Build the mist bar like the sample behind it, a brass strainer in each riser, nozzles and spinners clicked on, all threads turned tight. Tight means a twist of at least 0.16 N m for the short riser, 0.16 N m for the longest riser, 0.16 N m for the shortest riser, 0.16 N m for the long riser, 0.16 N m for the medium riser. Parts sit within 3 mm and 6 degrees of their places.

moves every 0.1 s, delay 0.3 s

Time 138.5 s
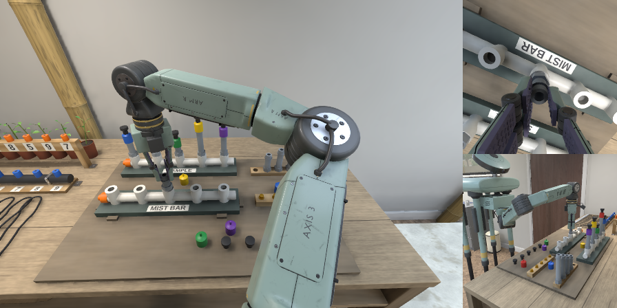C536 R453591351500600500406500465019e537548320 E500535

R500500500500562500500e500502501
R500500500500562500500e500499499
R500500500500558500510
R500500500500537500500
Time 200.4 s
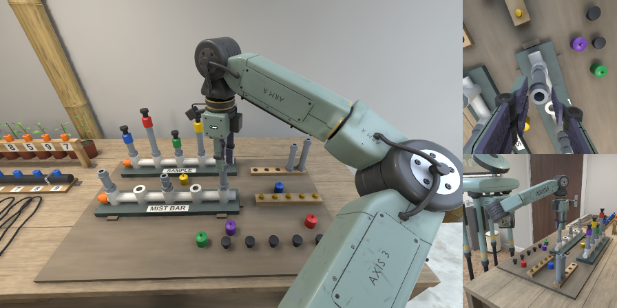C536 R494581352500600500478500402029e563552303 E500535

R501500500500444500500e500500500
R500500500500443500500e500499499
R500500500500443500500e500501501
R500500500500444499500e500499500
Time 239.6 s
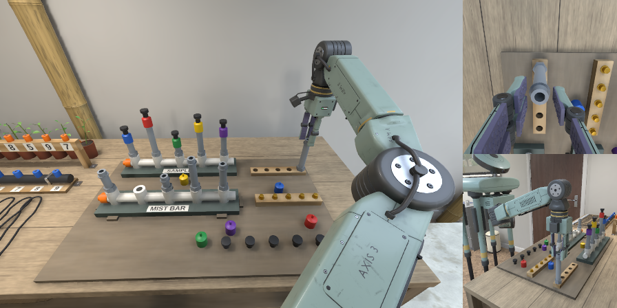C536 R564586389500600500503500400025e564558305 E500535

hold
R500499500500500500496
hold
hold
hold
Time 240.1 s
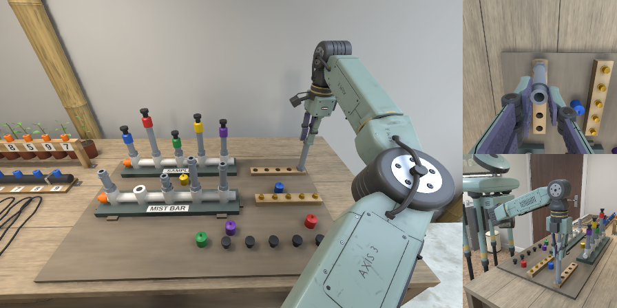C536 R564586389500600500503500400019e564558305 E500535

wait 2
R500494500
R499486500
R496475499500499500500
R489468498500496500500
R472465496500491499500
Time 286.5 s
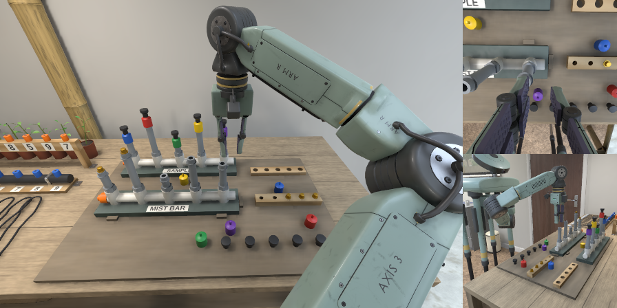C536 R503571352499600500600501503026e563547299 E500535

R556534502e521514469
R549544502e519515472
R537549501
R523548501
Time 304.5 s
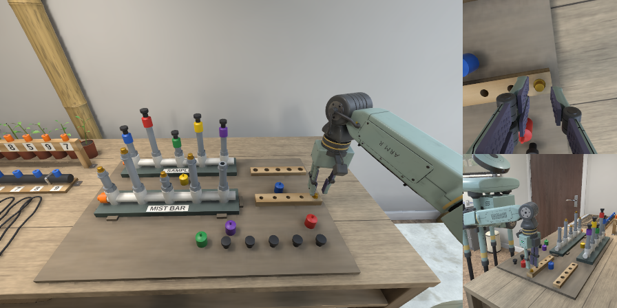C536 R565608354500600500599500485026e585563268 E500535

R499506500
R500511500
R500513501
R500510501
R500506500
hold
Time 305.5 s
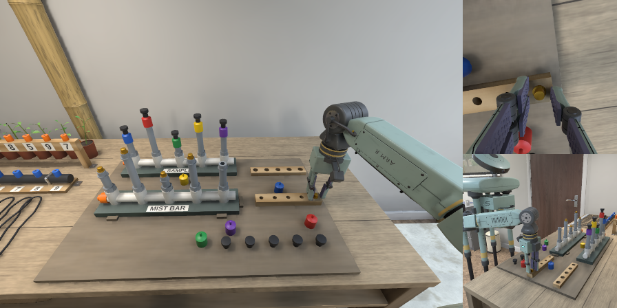C536 R565613354500600500599500485027e586566267 E500535

hold
hold
hold
hold
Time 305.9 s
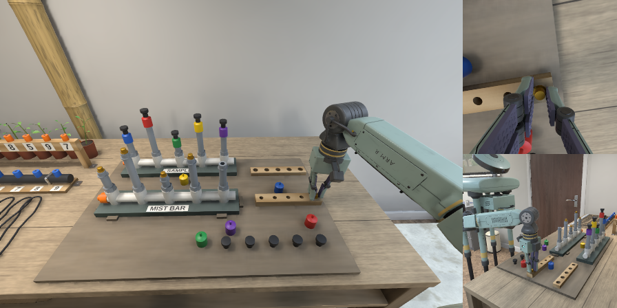C536 R565613354500600500599500485012e586566267 E500535

hold
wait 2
R500494500
R500487500
R499478500
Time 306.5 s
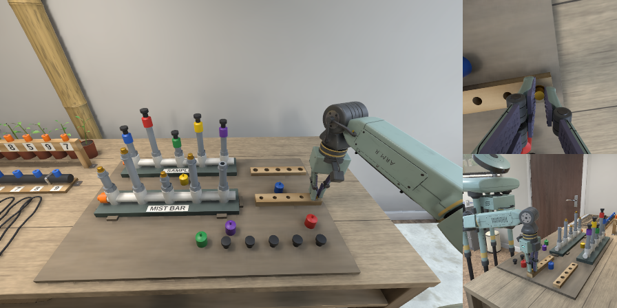C536 R565613354500600500599500485010e586566267 E500535

R496470500500499500500
R484461500500498499500
R470457499500498499500
R456458499500497500500
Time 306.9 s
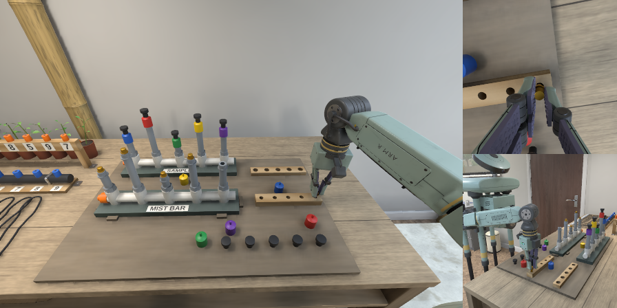C536 R565608354500600500599500485010e585564268 E500535

R448464498500496500500
R444470498500495500500e485478517
R440473498500494500500e482477519
R439476498500494501500e481479522
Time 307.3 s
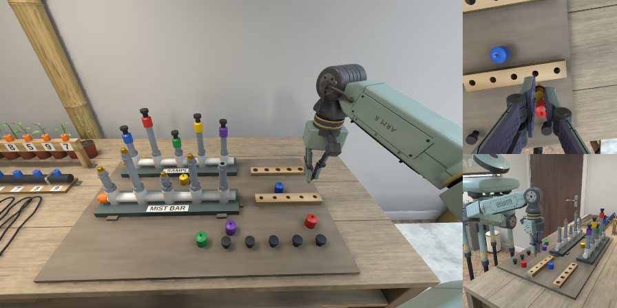C536 R554591354500600500599500488010e582555271 E500535

R438478498500495501500e479481524
R439479499500495501500e476481525
R439480499500496501500e475489531
R445484499500497501500e478497533
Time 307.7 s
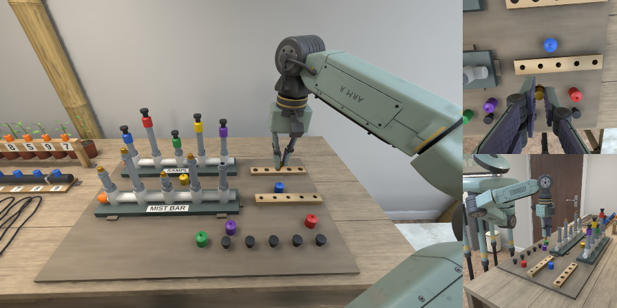C536 R530580353501600500600499496010e574546279 E500535

R454490499e480497527
R467496499500499500500
R476501499
R487505499
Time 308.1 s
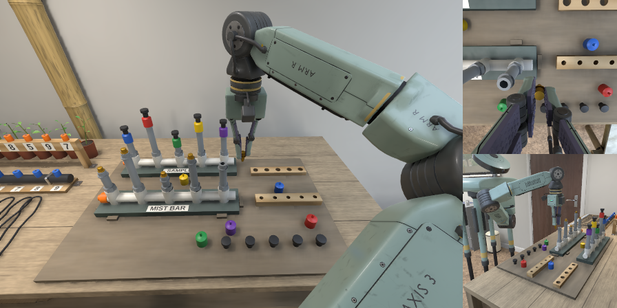C536 R505571352500600500600500502010e565540291 E500535

R496506500
R500504500
hold
hold
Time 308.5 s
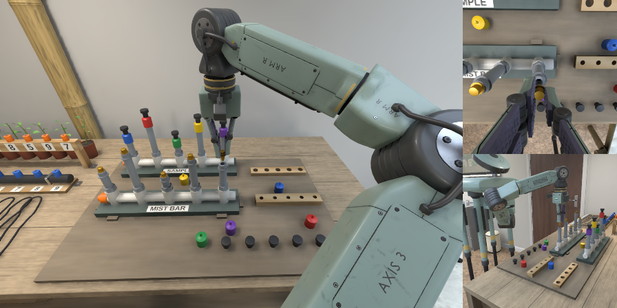C536 R494571352501600500600499503010e559539296 E500535

hold
R500504500
R500509500
R500513500
R500513500
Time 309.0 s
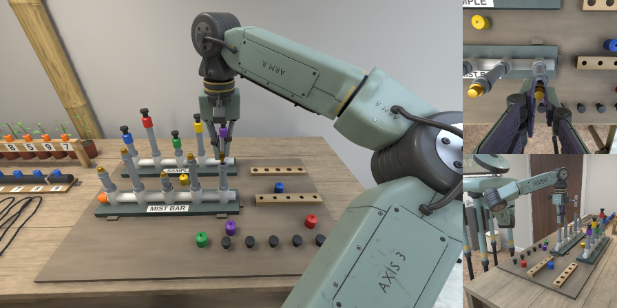C536 R494572352500600500600500503010e560539296 E500535

R501510500
R501507500
R500504500
hold
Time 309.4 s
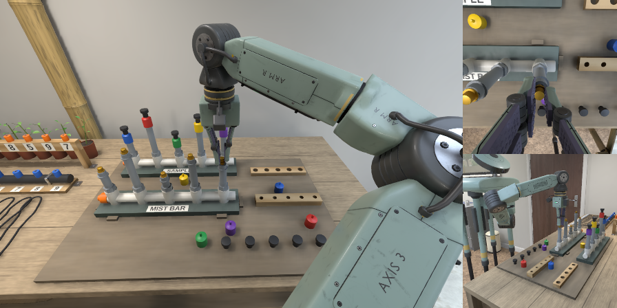C536 R494577352500600500600500503010e561542297 E500535

hold
R500501500499500500513
hold
hold
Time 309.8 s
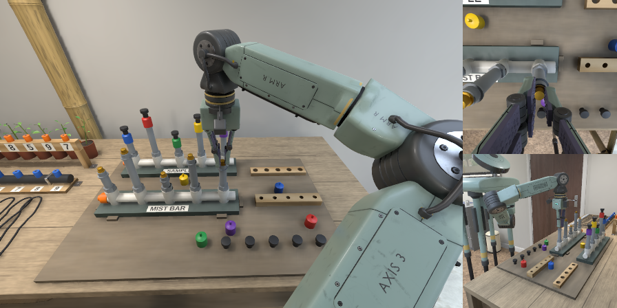C536 R494578352500600500600500503010e561542297 E500535

hold
hold
hold
R500496500
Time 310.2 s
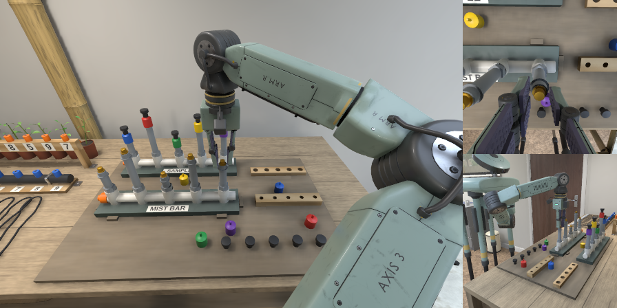C536 R494579352500600500600500503024e561542297 E500535

R500490500
R499487494501500500518
R499489482
R497498467500500500500e510496482
R494510453e515499477
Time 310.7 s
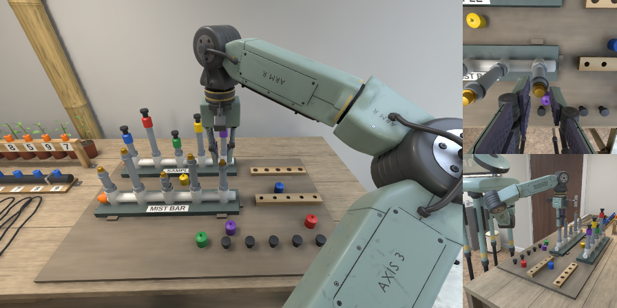C536 R494576351500600500600500503024e561542297 E500535

R489526450e518515489
R482542454e515525503
R478550465
R478549473
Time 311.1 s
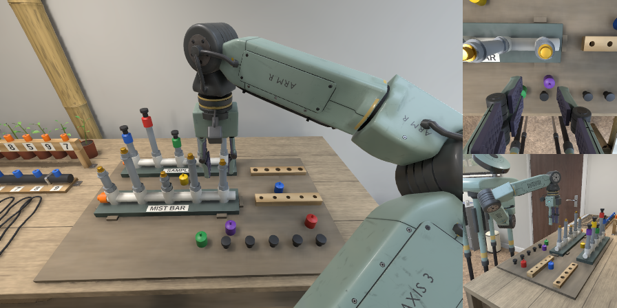C536 R492577336501600501600499503042e565540290 E500535

R481543479
R487533486e500520516
R492522492e501523516
R496514497
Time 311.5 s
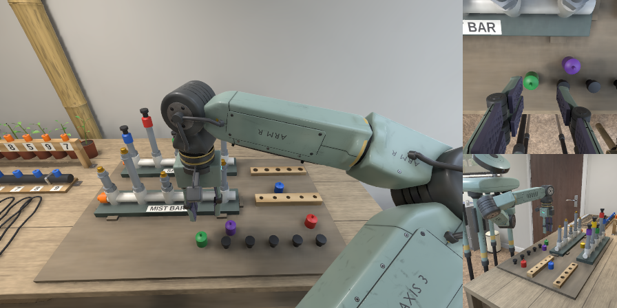C536 R484597322501600500600499503042e568548292 E500535

R499508499
R500503500
hold
hold
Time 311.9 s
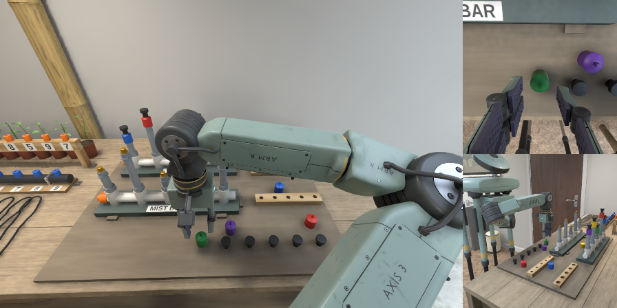C536 R481605319501600500600499503042e568554298 E500535

R500506500
R500513501
R500520501
R500523500
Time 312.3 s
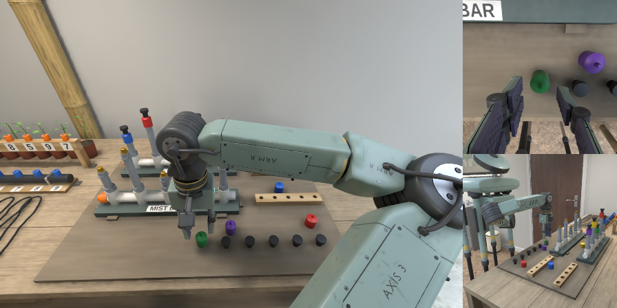C536 R481606319500600500600500503042e568555298 E500535

R500520500
R501513500
R500506500
R500502500
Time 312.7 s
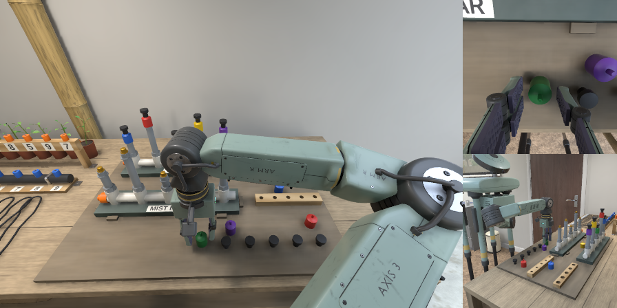C536 R481614319500600500600500503042e569558299 E500535

hold
R500500500500500501475
hold
hold
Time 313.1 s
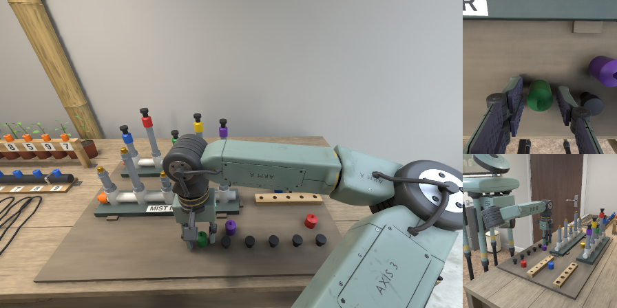C536 R481617319500600500600500503042e569560299 E500535

hold
hold
hold
hold
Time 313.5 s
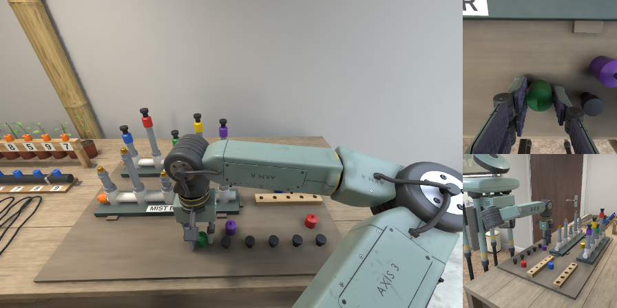C536 R481617319500600500600500503028e569560299 E500535

hold
hold
hold
hold
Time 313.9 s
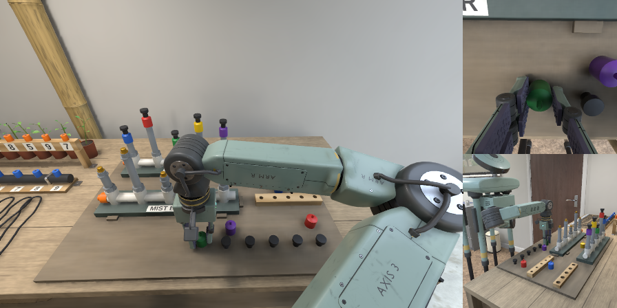C536 R481617319500600500600500503027e569560299 E500535

hold
R500494500
R500486500
R498474501
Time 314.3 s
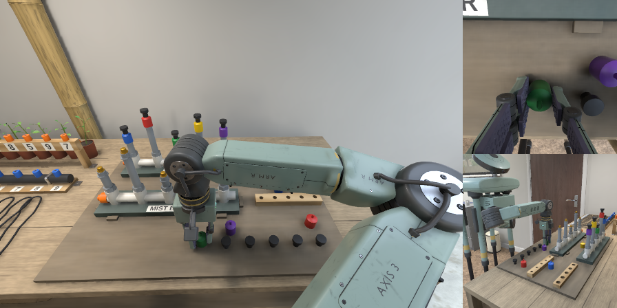C536 R481617319500600500600500503027e569560299 E500535

R494464503500500499500
R484456509
R474451516e471470516
R465454523e463471522
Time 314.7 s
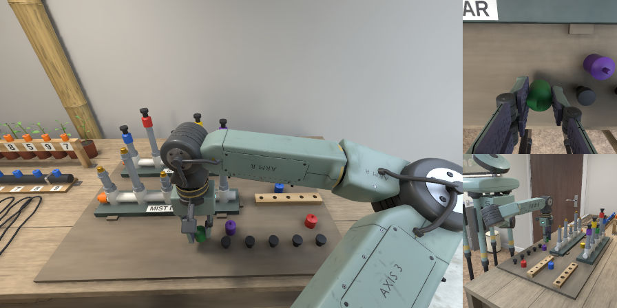C536 R480609320499600500600501503027e569558299 E500535

R461460529e457487533
R461467537e455496535
R465473543
R473481543
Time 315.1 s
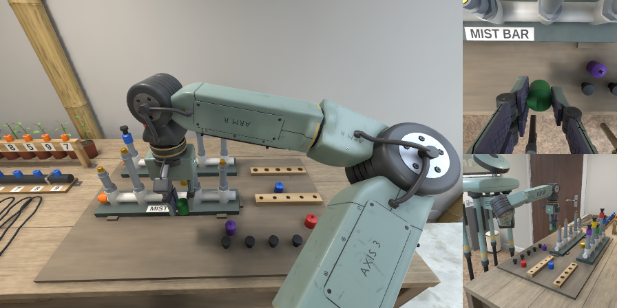C536 R467588329500600500600500503027e553546309 E500535

R481488538
R487499529
R492507519
R496510510
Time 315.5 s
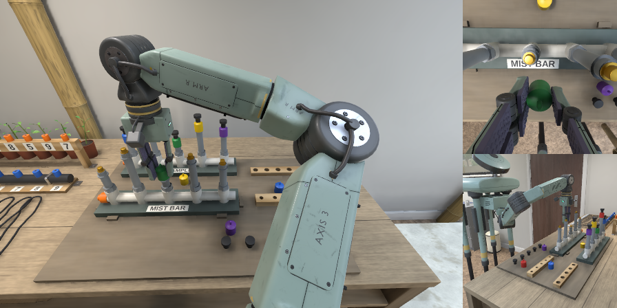C536 R456579344500600499600500503027e540544317 E500535

R499508503
hold
R500502500
hold
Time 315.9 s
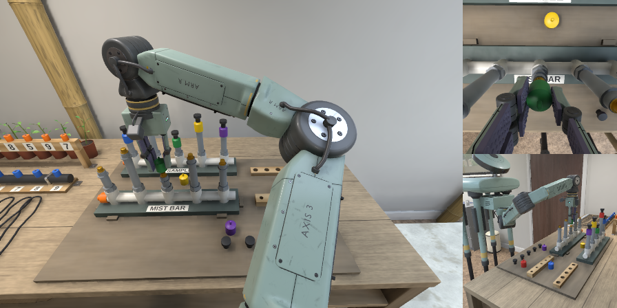C536 R453581350500600500600500503027e534545320 E500535

hold
R500505501
R500509501
R500512500
R500511500
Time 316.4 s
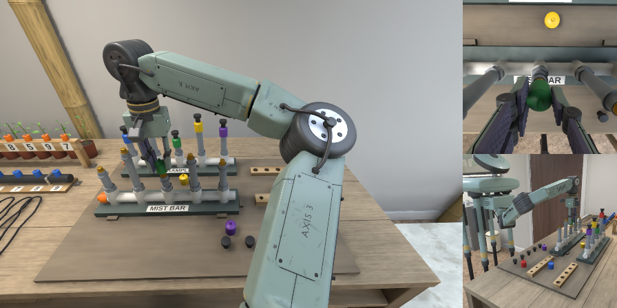C536 R453583351500600500600500503027e535546320 E500535

R500510500
R500508500
R500508500
R500509500
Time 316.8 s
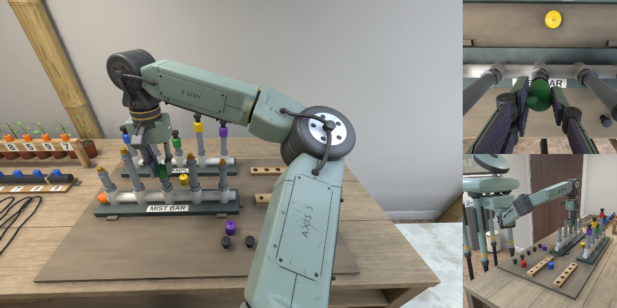C536 R453587351500600500600500503027e535548321 E500535

R500510500
R500512500
R500514500
R500513500
